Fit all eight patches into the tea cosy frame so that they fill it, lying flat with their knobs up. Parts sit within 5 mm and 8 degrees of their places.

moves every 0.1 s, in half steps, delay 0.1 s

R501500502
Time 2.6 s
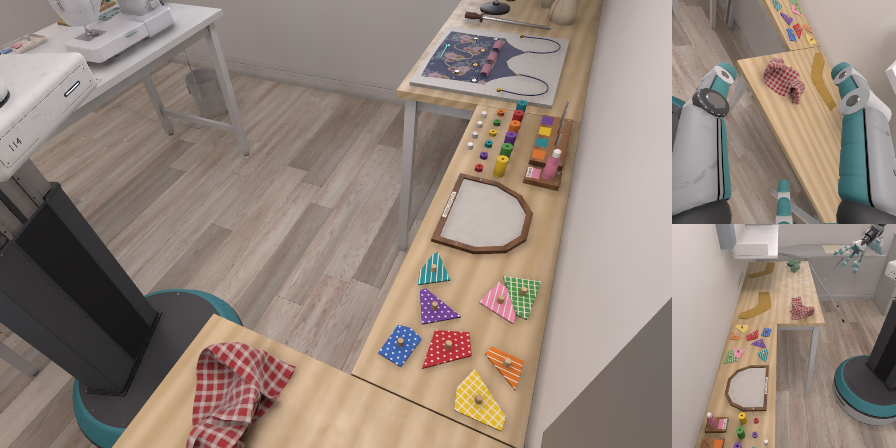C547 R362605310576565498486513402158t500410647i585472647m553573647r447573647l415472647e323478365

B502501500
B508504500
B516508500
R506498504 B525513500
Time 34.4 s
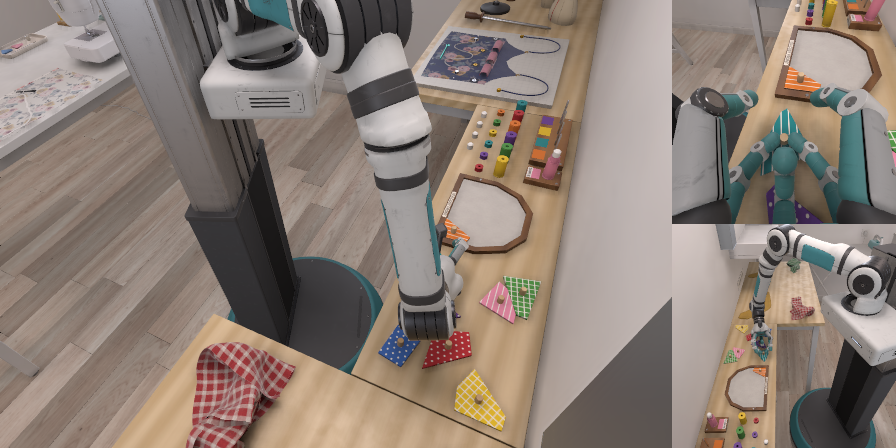C547 R536668373522557579544566439045t500441646i557482647m508510647r513483593l489496647e500540362

R515468526500524500500
R527474545500538500500
R537484560499550498500
R544494565499558498500
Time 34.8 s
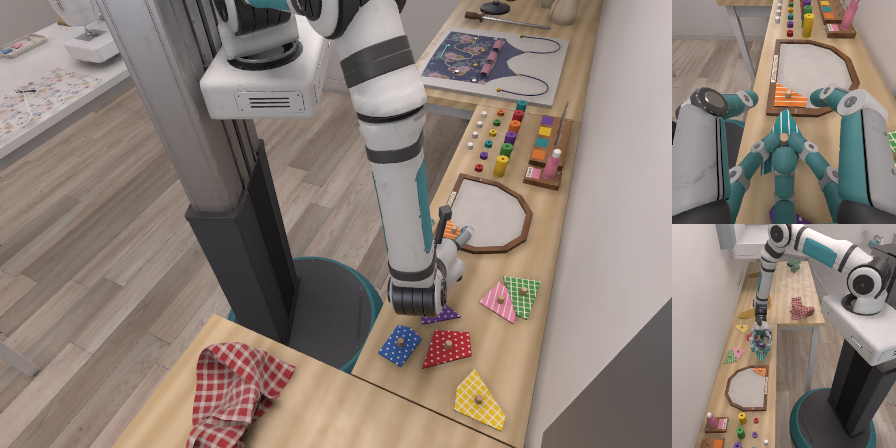C547 R540662379536557574532566433045t500441646i557482647m508510647r513483593l489496647e500531365

R543498566502556499500
R541498562502554499500
R538498557500552500500
R537500555500548500500
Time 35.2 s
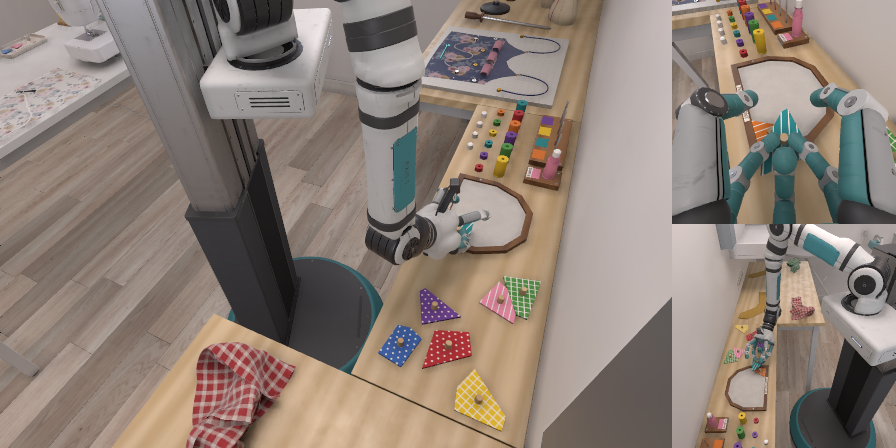C547 R551661392563557553502567426045t500441646i557482647m508510647r513483593l489496647e504524370

R537500555499546498500
R536500553499546498500
R536498553499546498500
R536498553499546498500
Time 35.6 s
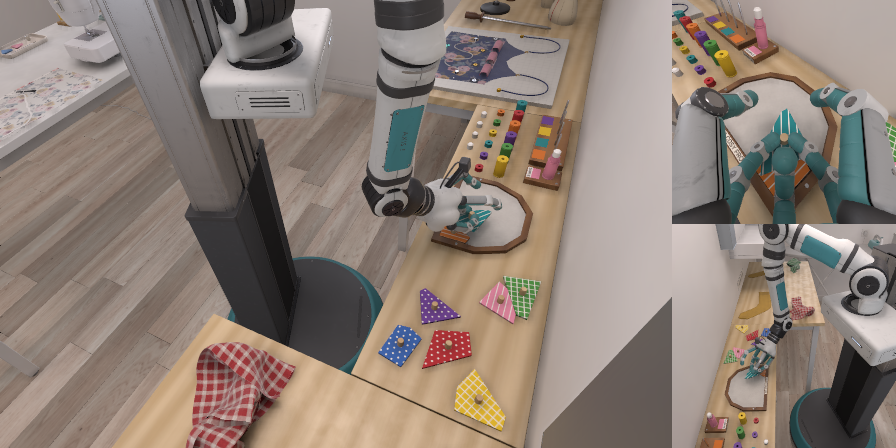C547 R560661403577557528476567430045t500441646i557482647m508510647r513483593l489496647e516524380

R534500550498544501500
R533500548498542501500
R533498546499540498500
R534498545499540498500
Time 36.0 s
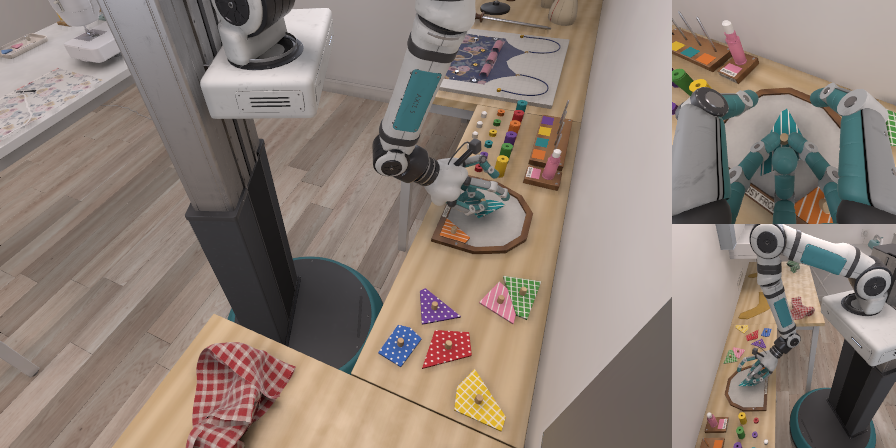C547 R568661413581558501453566441046t500441646i557482647m508510647r513483593l489496647e533525404

R537498546499542498500
R539498550499542498500
R535498547499540498500
R529502539500534500500
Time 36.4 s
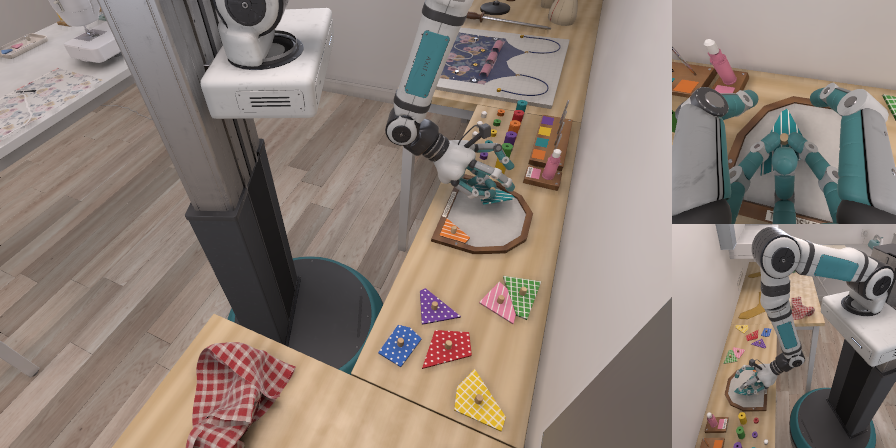C547 R576661422578558476438566458045t500441646i557482647m508510647r513483593l489496647e541525436

R521508528500524500500
R512514514500514500500
R505516504
R502514499
